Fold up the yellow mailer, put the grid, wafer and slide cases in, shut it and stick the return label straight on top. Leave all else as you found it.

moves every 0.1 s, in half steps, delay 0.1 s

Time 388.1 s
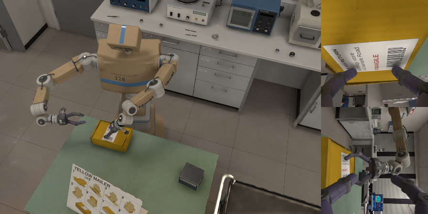C552 R382863504600504506505400497056t500463646i500536647e320843559 L418888497443581515469496405058t500538646i500463645e494823532

L504504505i500501502
L505488503
L503474502t500499501
L507462504
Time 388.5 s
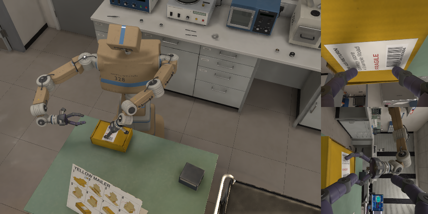C552 R382863503600504506505400497056t500463646i500536647e320843559 L418886496444582515469497405057t500538646i500463647e494822533

L522454503
L540452501i500500499
L555450496
L558452496
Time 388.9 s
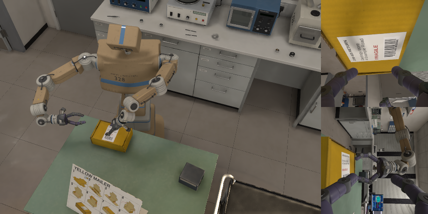C552 R382863504600504506505400497056t500463646i500536647e319843560 L425877496444582514470496405057t500537646i500464647e501815532

L539468500
hold
L504498505
hold
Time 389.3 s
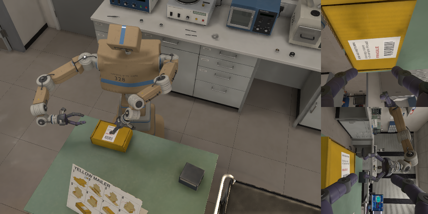C552 R382863504600504506505400497056t500463646i500536647e319843560 L429873495444582515469496405057t500537646i500463646e504813532

L503502507503500499500
L495516521509500497500
L487532537518500495500
L483542544522500493500
